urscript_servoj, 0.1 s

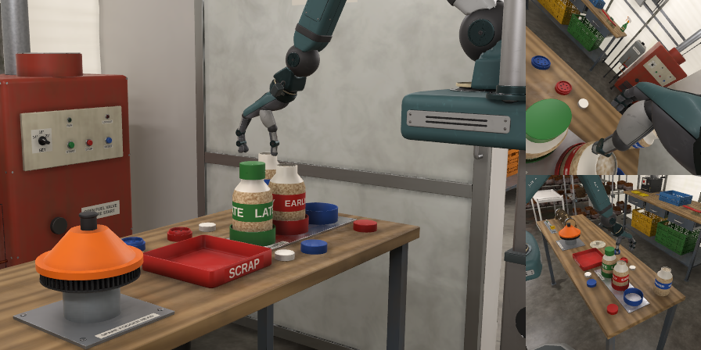R joints -4 36 118 -11 0, 591 51 205, 0 0 -100, 100 7 0, 76, tips 15 1 124, 21 93 126, 4 92 126. Torso joints 801. Camera -489 1267 430, 65 -74 -17, -75 -66 0
servoj([-0.0669, 0.6326, 2.0571, -0.1957, -0.0031])
rq_move(52)
set_thumb([0.015, 0.001, 0.124])
set_index([0.021, 0.093, 0.126])
set_middle([0.004, 0.092, 0.126])
set_torso([0.801])

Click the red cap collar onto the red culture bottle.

servoj([-0.1358, 0.7294, 1.9070, -0.1425, -0.0038])
rq_move(53)
set_index([0.021, 0.092, 0.126])
